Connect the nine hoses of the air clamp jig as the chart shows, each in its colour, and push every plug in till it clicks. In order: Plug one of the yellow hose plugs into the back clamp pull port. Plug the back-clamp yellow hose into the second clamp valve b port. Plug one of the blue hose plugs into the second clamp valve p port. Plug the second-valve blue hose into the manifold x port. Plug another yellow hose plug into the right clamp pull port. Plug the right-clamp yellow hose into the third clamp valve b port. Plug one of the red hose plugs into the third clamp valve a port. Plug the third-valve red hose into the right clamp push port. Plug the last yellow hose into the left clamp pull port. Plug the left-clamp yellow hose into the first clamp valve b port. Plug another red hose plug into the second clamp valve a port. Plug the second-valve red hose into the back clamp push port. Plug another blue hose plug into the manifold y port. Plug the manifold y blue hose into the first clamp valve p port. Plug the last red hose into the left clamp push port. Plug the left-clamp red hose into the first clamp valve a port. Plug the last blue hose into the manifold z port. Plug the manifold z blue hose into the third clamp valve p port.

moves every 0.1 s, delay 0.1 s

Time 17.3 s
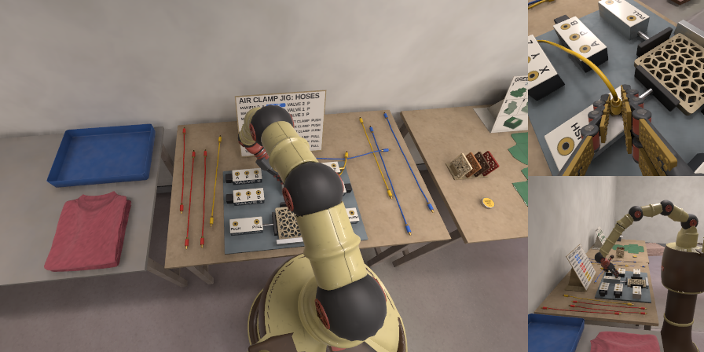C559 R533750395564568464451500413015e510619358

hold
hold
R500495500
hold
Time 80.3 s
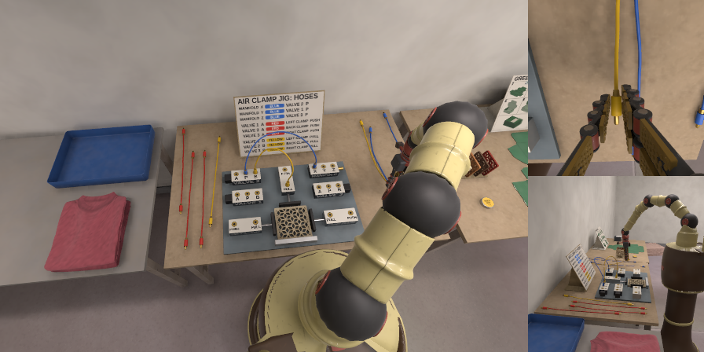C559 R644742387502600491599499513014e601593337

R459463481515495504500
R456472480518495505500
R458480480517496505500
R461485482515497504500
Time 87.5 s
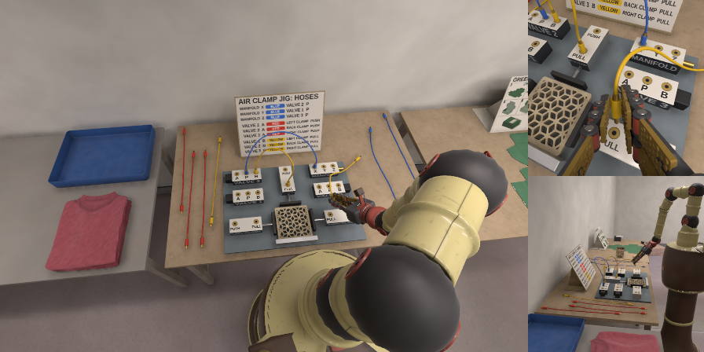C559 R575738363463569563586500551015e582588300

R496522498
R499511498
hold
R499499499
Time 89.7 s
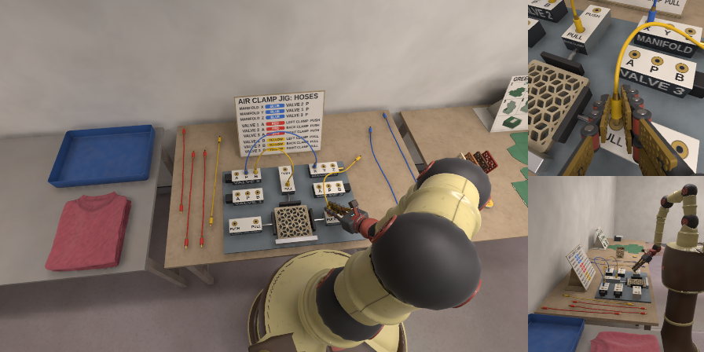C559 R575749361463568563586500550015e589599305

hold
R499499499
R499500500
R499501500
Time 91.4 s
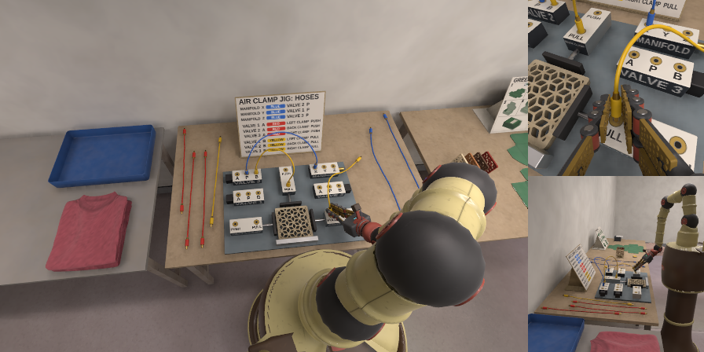C559 R578749358462565566586499551015e594601303

R502513491
R501512495
R499512497
R498507499
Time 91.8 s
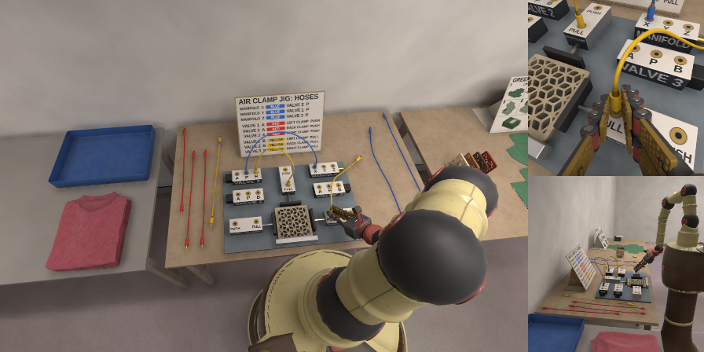C559 R578752357462566565586500551015e594603304

R498507499
hold
hold
R499503499
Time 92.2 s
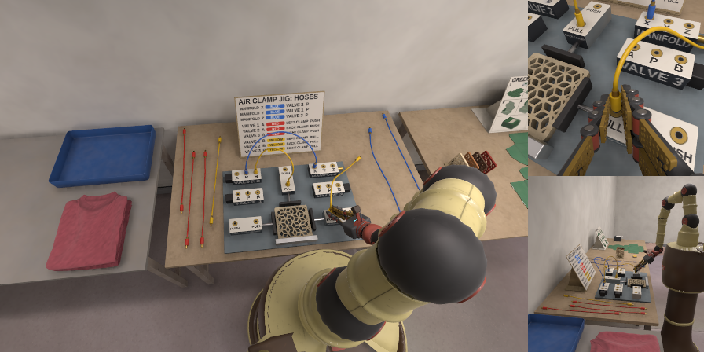C559 R578752358462566565586499551015e594603305

R499500499
R499499499
hold
Re502498506
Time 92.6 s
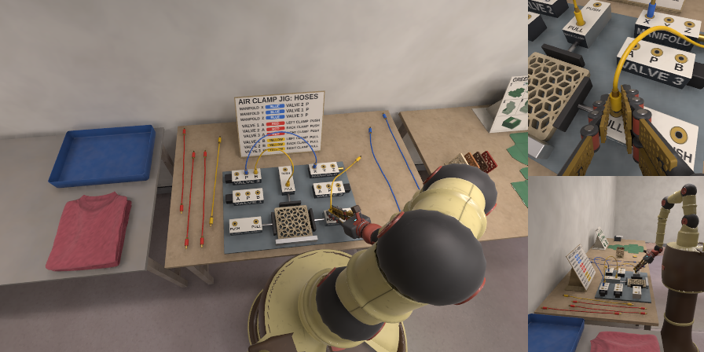C559 R578752357463568563586500551015e593602304

hold
hold
hold
R500500498503500502500e510506502
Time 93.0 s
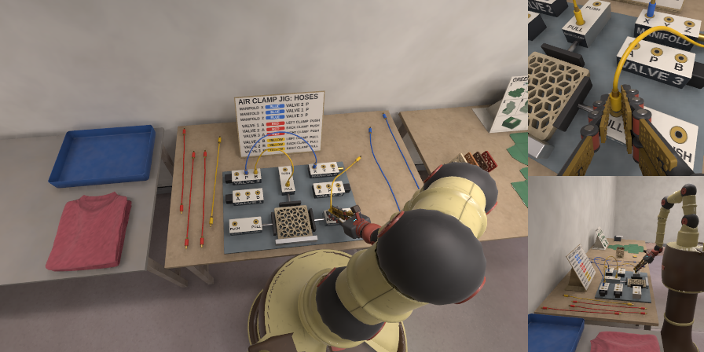C559 R578752357463568563586500551015e593601304

R501500496506500503500e518513501
R502500495507500504500e521516498
R502500495506500504500
R502501495
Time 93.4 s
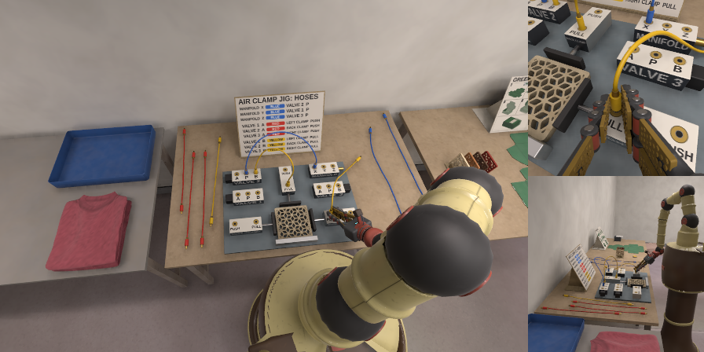C559 R578751356460560569586500551015e601607303

R501501496501500500500e507504502
R501502497e507501505
hold
hold
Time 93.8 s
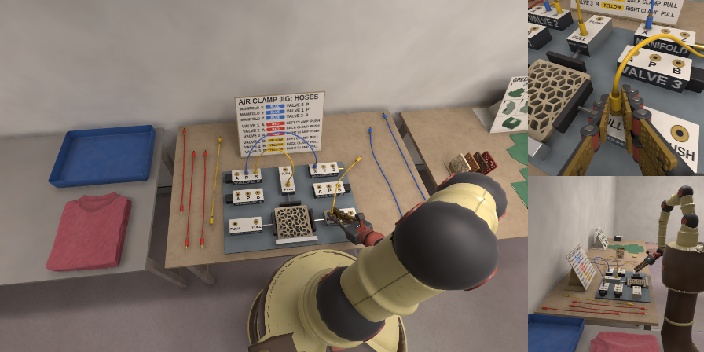C559 R579753356458557571586500551015e604609304

Re501498505
hold
hold
R500498499500500500500
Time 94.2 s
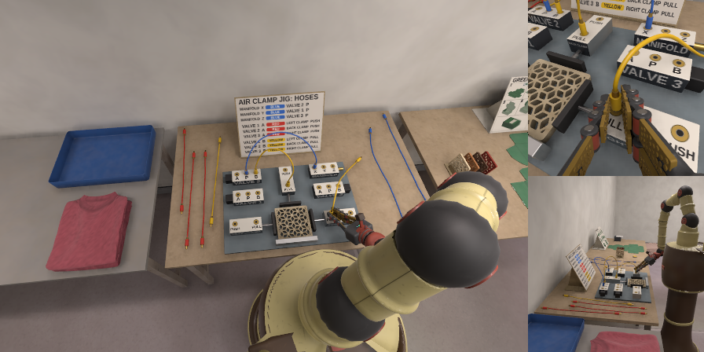C559 R579752356458557571586500551015e604609304

hold
hold
hold
R499498499
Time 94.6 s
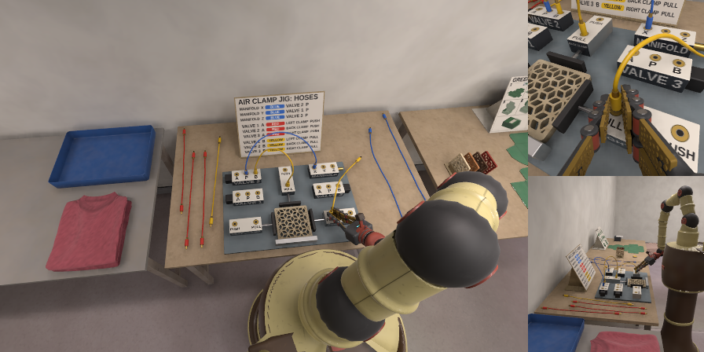C559 R578752356458557571586500551015e604609304

hold
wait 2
R499498499500500500514
R499498499500500500508
hold
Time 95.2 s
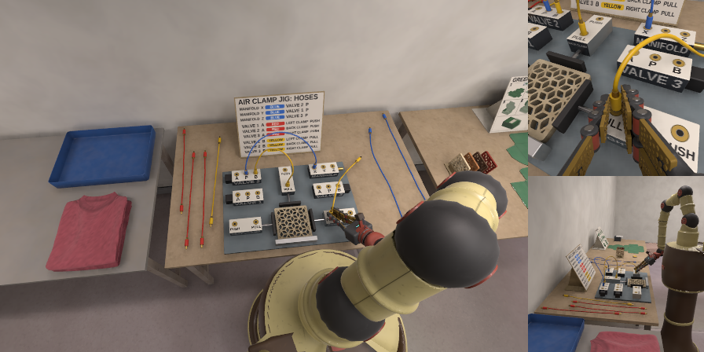C559 R578753356458557571586500551015e603609304

hold
hold
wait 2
R499497499
R499493500499500499500
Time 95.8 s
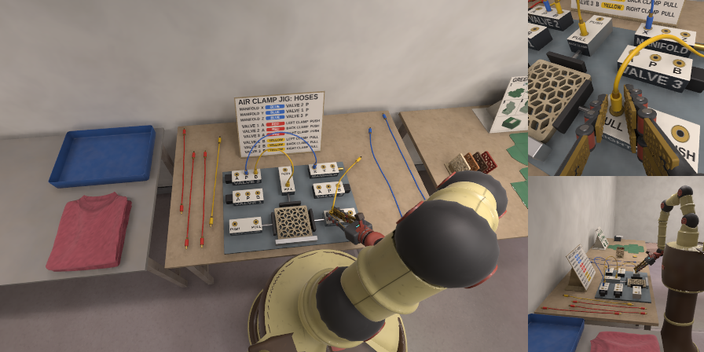C559 R578752356458557571586500551023e603609304

R499493500
R499495500
hold
hold
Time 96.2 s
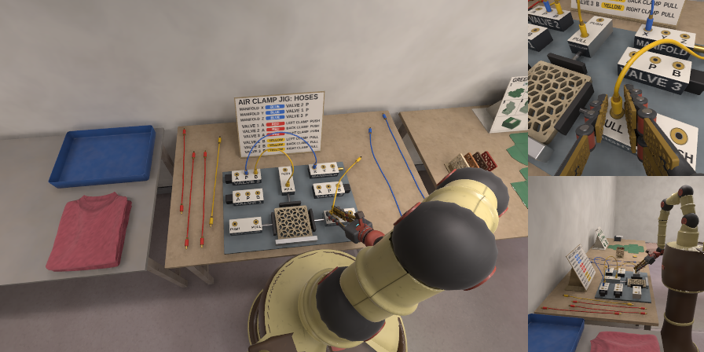C559 R578751356459558570586500551023e602606305

R500499499500500500477
hold
hold
hold
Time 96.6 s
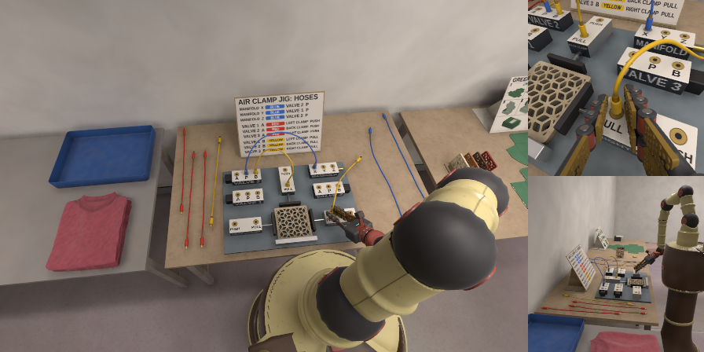C559 R578751356459558570586500551020e602606305

hold
hold
hold
hold
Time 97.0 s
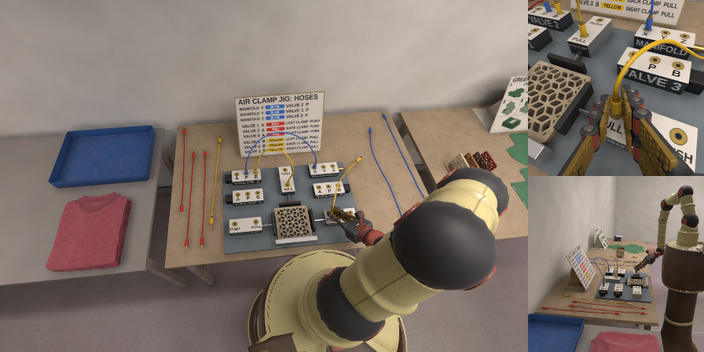C559 R578751356459558570586500551015e602606305

R500498498503500502500
R501498497505500503500
R501498497505500503500
R500497498
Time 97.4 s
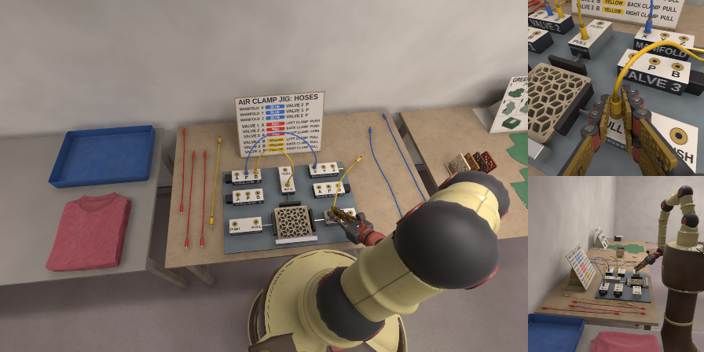C559 R578751356457554572586500551015e605610303

R499496499
R499495499
hold
hold
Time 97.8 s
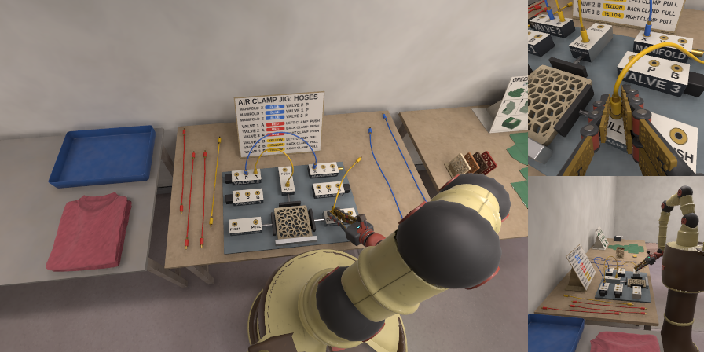C559 R578750356457553573586500551015e605609303

R500501499
R499504499
R499506499
R499507499
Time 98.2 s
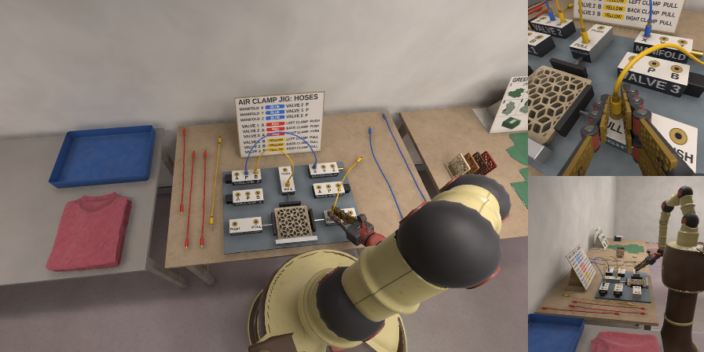C559 R578751356457552573586500551015e605611303

R498507499
R498508498
R498507498
R497506498
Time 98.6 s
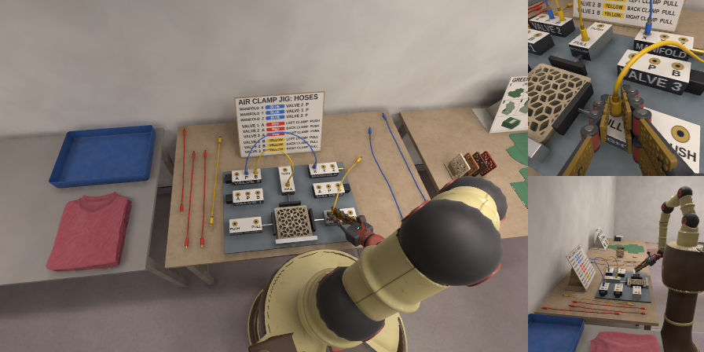C559 R578753356456552574586500551015e606613303

R497507498
R497508498
hold
hold
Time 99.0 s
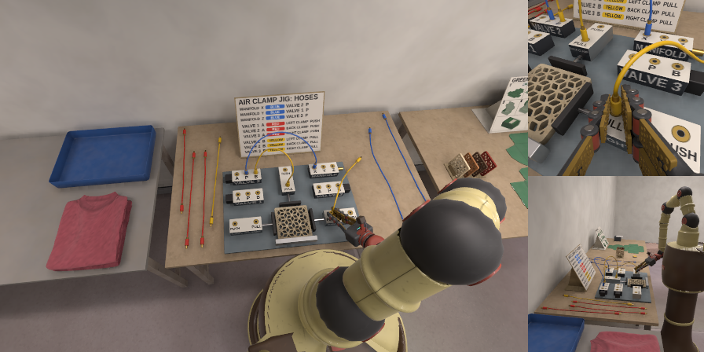C559 R579753357456551574586499551015e607614304

hold
R498502499
R499498500
R499497499
R500497499
